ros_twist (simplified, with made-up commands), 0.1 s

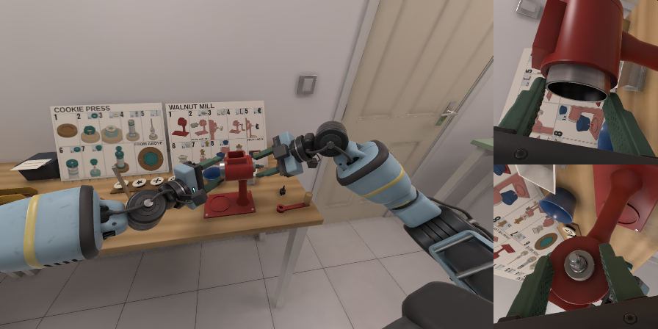R 584 -206 152, 54 61 -58, -79 15 -59, 48. L 608 -83 149, 56 -82 -8, -12 1 -99, 58. Base. Camera 204 -29 434, 78 -28 -55, -34 -94 0

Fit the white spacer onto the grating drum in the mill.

right_twist: {linear: {x: -0.027, y: -0.126, z: 0.000}, angular: {x: 0.00, y: 0.00, z: 0.00}}
right_gripper: {position: 0.048}
left_twist: {linear: {x: 0.000, y: 0.000, z: 0.000}, angular: {x: 0.00, y: 0.00, z: 0.00}}
left_gripper: {position: 0.048}
cmd_vel: {linear: {x: 0.000, y: 0.000}, angular: {z: 0.00}}
